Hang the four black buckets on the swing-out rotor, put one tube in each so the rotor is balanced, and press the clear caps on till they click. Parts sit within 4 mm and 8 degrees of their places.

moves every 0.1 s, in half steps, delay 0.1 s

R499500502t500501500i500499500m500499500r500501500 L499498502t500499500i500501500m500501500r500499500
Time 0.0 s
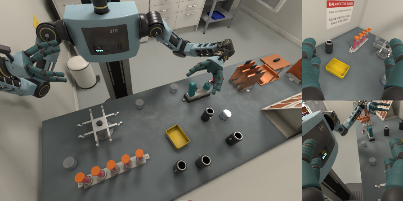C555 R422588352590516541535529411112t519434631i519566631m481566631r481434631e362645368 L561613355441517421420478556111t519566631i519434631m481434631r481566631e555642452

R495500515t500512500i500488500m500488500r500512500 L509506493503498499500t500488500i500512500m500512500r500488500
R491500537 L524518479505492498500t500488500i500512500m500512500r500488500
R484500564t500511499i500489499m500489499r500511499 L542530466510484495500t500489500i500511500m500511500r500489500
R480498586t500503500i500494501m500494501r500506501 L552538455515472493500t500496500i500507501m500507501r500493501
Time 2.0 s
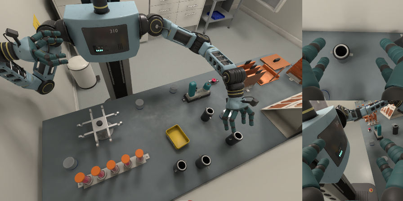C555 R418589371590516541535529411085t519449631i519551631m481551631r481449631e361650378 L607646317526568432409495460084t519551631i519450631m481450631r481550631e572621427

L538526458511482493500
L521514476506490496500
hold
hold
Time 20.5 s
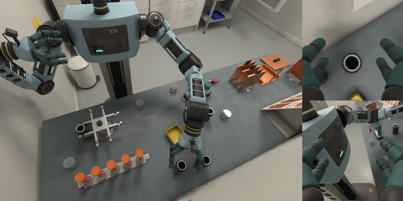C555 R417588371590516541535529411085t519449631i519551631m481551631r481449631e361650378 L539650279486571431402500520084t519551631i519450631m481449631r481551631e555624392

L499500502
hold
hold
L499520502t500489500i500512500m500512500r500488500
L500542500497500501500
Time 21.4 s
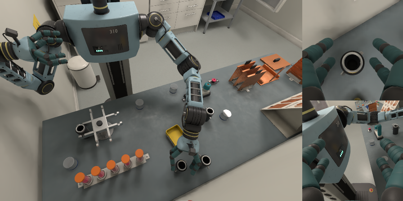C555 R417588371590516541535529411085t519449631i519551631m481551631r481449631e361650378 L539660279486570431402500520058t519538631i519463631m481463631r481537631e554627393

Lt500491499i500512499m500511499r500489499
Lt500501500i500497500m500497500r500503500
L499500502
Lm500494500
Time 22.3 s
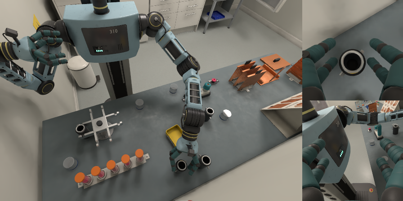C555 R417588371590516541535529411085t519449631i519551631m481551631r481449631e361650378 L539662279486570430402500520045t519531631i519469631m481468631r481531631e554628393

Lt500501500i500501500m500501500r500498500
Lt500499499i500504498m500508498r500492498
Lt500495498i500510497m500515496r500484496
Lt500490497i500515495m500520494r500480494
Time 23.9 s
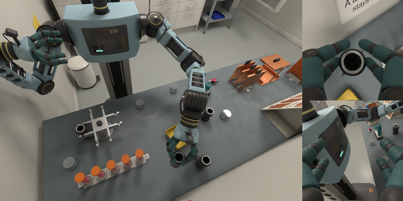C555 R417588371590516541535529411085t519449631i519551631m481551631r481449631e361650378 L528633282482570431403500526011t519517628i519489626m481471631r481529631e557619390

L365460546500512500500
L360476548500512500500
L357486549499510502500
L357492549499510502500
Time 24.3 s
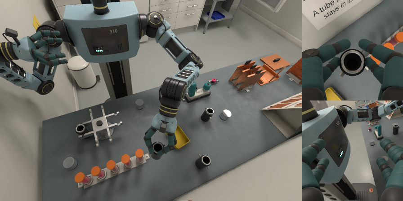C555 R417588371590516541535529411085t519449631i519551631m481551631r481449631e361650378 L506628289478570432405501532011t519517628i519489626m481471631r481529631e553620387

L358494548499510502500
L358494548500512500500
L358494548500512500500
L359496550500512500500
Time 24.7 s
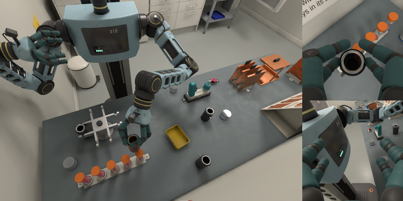C555 R417588371590516541535529411085t519449631i519551631m481551631r481449631e361650378 L486628295475570433407501536011t519517628i519489626m481471631r481529631e548621383

L359500550500512500500e432510463
L364514550500512500500
L371528546499510502500
L400542537499508502500
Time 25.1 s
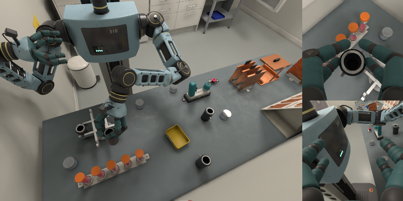C555 R417588371590516541535529411085t519449631i519551631m481551631r481449631e361650378 L463629302471570435409501542011t519517628i519489626m481471631r481529631e538622377

L431548527
L465538515
L486522510
hold
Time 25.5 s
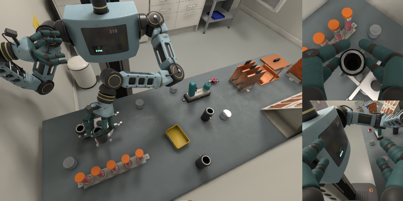C555 R417588371590515541535529411085t519449631i519551631m481551631r481449631e361650378 L452637305469570436410500544011t519517628i519489626m481471631r481529631e531626376

hold
hold
hold
hold
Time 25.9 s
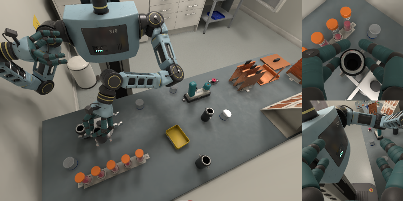C555 R417588371590515541535529411085t519449631i519551631m481551631r481449631e361650378 L451637306469570436410500544011t519517628i519489626m481471631r481529631e531626376

hold
hold
hold
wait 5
L502500501
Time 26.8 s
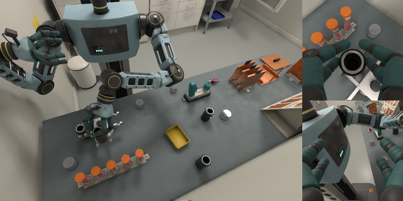C555 R417588371590515541535529411085t519449631i519551631m481551631r481449631e361650378 L451637306469570436410500544011t519517628i519489626m481471631r481529631e531626376

L502506501503502499500
L504518501
L504532501
L503550503
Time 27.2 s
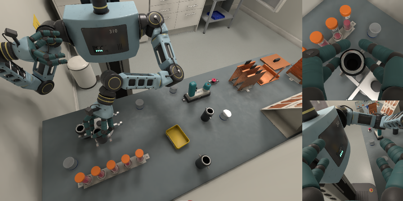C555 R417588371590515541535529411085t519449631i519551631m481551631r481449631e361650378 L452640305468571437411500545011t519517628i519489626m481471631r481529631e531627376

L501562503
L501568503
L501566503
L503558503
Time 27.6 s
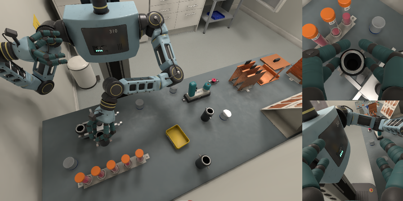C555 R417588371590515541535529411085t519449631i519551631m481551631r481449631e361650378 L452650305468571437411500545011t519517628i519489626m481471631r481529631e532631379

L502546505e498524516
L502530505
hold
L501504503
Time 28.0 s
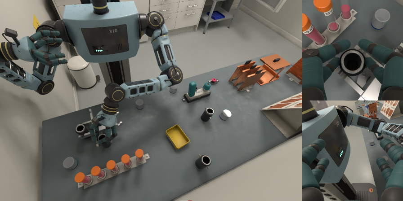C555 R417588371590515541535529411085t519449631i519551631m481551631r481449631e361650378 L452656305468571437411500545011t519517628i519489626m481471631r481529631e532634381

hold
hold
hold
hold
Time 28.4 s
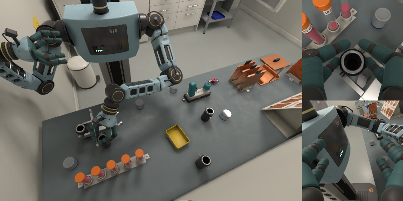C555 R417588371590515541535529411085t519449631i519551631m481551631r481449631e361650378 L452656305468571437411500545011t519517628i519489626m481471631r481529631e532634381

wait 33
L501498503t500503500i500496501m500515496r500484496
L501500503t500515503i500482505m500501500r500499500
Lt500528503i500467505m500484501r500516501
Lt500529502i500465503m500479500r500521500
Lm500479499r500521499
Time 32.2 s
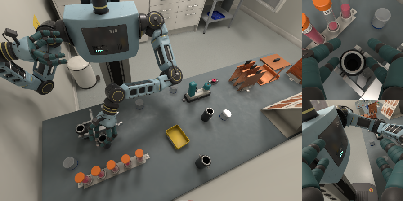C555 R417588371590515541535529411085t519449631i519551631m481551631r481449631e361650378 L452657305468571437411500545052t519537632i519468632m481464632r481535632e532634381

L501496503m500489499r500511499
L501474503
L506450502
L525434494500498500500
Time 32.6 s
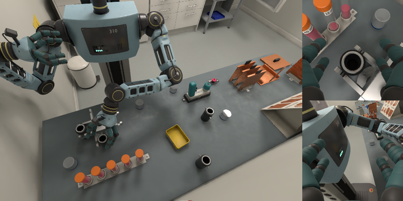C555 R417588371590515541535529411085t519449631i519551631m481551631r481449631e361650378 L452654305468571437411500545083t519550631i519450631m481450631r481550631e532633380

L553434483500496500500
L585448470502494501500
L612464459502492501500
L629478452503490499500
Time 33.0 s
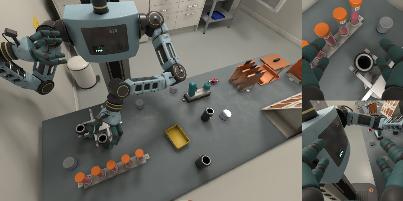C555 R417588371590515541535529411085t519449631i519551631m481551631r481449631e361650378 L460645302470571437410500543084t519550631i519450631m481450631r481550631e535629380

L636490450503490499500
L638496451501490498500
L640498452501490498500
L642500457501490498500e543490528
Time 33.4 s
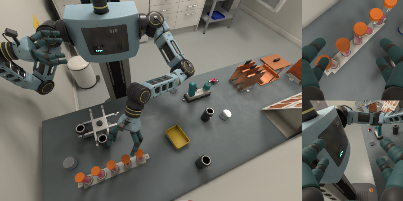C555 R417588371590515541535529411085t519449631i519551631m481551631r481449631e361650378 L484644293474572436407500538084t519550631i519450631m481450631r481550631e547625385

L644500459503490499500
L644502466502490501500
L644502470502490501500
L647502475503488499500
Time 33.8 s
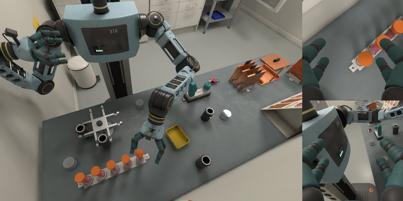C555 R417588371590515541535529411085t519449631i519551631m481551631r481449631e361650378 L507644287477573436406499533084t519550631i519450631m481450631r481550631e553623389

L647500480501488498500
L647500486501488498500
L648500490501490498500
L648502495503490499500
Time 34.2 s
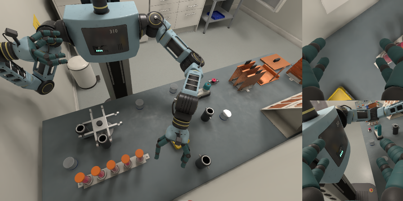C555 R417588371590516541535529411085t519449631i519551631m481551631r481449631e361650378 L528645284481574435404499528084t519550631i519450631m481450631r481550631e557621392

L648504495503490499500
L647508497503490499500
L641514497501490498500
L619522499501492498500
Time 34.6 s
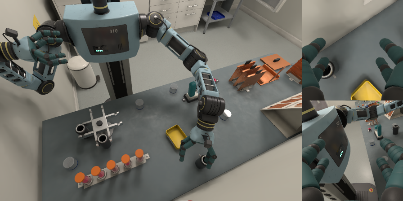C555 R417588371590516541535529411085t519449631i519551631m481551631r481449631e361650378 L555646283484575436403499523084t519550631i519450631m481450631r481550631e561618395

L591530500501494498500
L554526502
hold
hold
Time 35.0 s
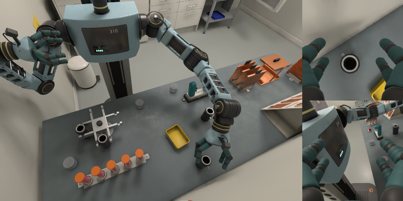C555 R417588371590516541535529411085t519449631i519551631m481551631r481449631e361650378 L566650283486575436402499521084t519550631i519450631m481450631r481550631e560617394

hold
hold
L501522503t500495500i500506500m500507500r500494500
L501544503500498500500t500489500i500512500m500513500r500488500
L501562504t500489500i500512500m500513500r500488500
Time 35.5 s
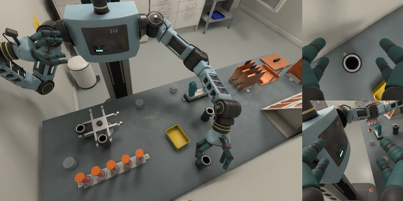C555 R417588371590516541535529411085t519449631i519551631m481551631r481449631e361650378 L567651283487575436402500520082t519549631i519451631m481451631r481549631e560617394

L501562504501498498500t500498500i500504500m500504500r500497500
L501548504t500494499i500511499m500511499r500490499
Lt500498500i500503500m500503500r500497500
Lt500492499i500511499m500511499r500489499
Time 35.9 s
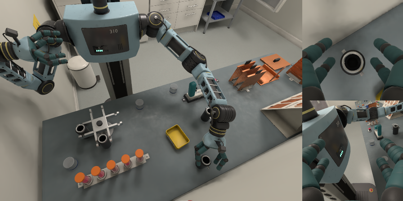C555 R417588371590516541535529411085t519449631i519551631m481551631r481449631e361650378 L567661284488576436402500519058t519538631i519464631m481464631r481537631e559621394

Lt500499500i500499500m500498500r500501500
Lr500502500
hold
Lt500494500i500506500m500506500r500493500
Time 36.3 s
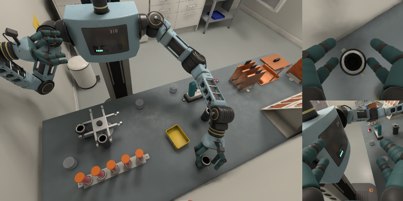C555 R417588371590516541535529411085t519449631i519551631m481551631r481449631e361650378 L567662284488576436402500519054t519536631i519465631m481465631r481535631e559621394

Lt500488500i500512500m500512500r500488500
L497500503t500488500i500512500m500512500r500488500
Lt500501500i500501500m500501500r500499500
Lt500500499i500503499m500506499r500493498
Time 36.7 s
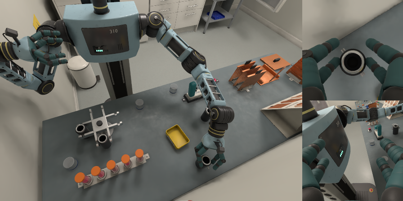C555 R417588371590516541535529411085t519449631i519551631m481551631r481449631e361650378 L567662284488576436402500519034t519525631i519475631m481471631r481530632e559621395

Lt500496498i500510497m500514496r500486496
Lt500490497i500516495m500519494r500480494
Li500513496m500519495r500481495
Li500507498m500518495
